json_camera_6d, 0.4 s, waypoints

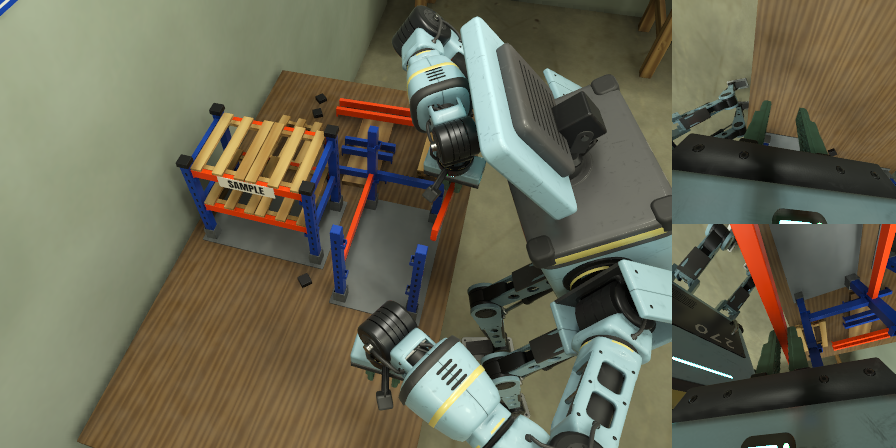R 250 -82 1120, 18 32 93, -91 -30 28, 11. L 88 285 977, 4 58 81, -95 -22 21, 35. Base. Camera 1198, -4 -57 -82
{"right": {"position": [0.250, -0.082, 1.120], "rotation": [-0.364, 0.901, -0.235, -0.914, -0.296, 0.277], "gripper": 0.011}, "left": {"position": [0.088, 0.285, 0.977], "rotation": [-0.302, 0.785, -0.541, -0.952, -0.223, 0.209], "gripper": 0.035}, "base": [0.000, 0.000, 0.000]}

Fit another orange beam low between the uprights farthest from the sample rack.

{"right": {"position": [0.245, -0.022, 1.167], "rotation": [-0.261, 0.939, -0.225, -0.954, -0.215, 0.210], "gripper": 0.000}, "left": {"position": [0.089, 0.284, 0.977], "rotation": [-0.302, 0.785, -0.541, -0.952, -0.223, 0.208], "gripper": 0.035}, "base": [0.000, 0.000, 0.000]}
